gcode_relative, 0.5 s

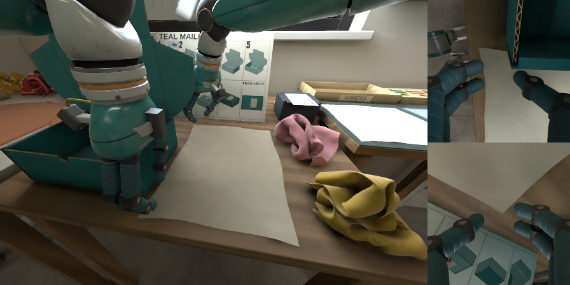R 621 43 54, 26 19 -95, -58 82 0, 33, tips 0 -26 145, 12 25 146, -12 25 146. L 349 100 51, 0 1 -100, 98 -17 -1, 34, tips 0 26 146, 12 -25 147, -12 -25 147. Base. Head 0 35. Camera 193 0 246, 82 0 -57, 0 -100 0

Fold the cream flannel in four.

T1 G91 G1 X-2.6 Y2.6 Z-25.3 A-4.5 B6.6 C-0.3 S33.9
T2 G91 G1 X2.6 Y-2.0 Z-26.4 A0.0 B0.0 C0.0 S33.7
